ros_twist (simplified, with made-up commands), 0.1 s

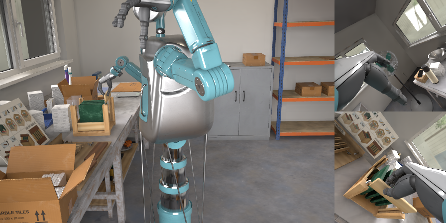R 284 -548 242, 2 -11 -99, 97 -25 5, 4, tips 15 37 125, 24 56 125, 7 57 125. L 215 563 631, 40 32 -86, -57 -64 -51, 96, tips 15 12 123, 21 -106 124, 4 -106 125. Base. Camera 296 1397 666, -19 -94 -27, -98 20 -3

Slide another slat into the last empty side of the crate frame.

right_twist: {linear: {x: -0.003, y: 0.011, z: -0.018}, angular: {x: 0.00, y: 0.00, z: 0.00}}
right_gripper: {position: 0.000}
right_thumb: {thumb_x: 0.000, thumb_y: 0.000, thumb_z: 0.000}
right_index: {index_x: 0.000, index_y: 0.000, index_z: 0.000}
right_middle: {middle_x: 0.000, middle_y: 0.000, middle_z: 0.000}
left_twist: {linear: {x: 0.000, y: 0.000, z: 0.000}, angular: {x: 0.00, y: 0.00, z: 0.00}}
left_gripper: {position: 0.096}
left_thumb: {thumb_x: 0.000, thumb_y: 0.000, thumb_z: 0.000}
left_index: {index_x: 0.000, index_y: 0.000, index_z: 0.000}
left_middle: {middle_x: 0.000, middle_y: 0.000, middle_z: 0.000}
cmd_vel: {linear: {x: 0.000, y: 0.000}, angular: {z: 0.00}}
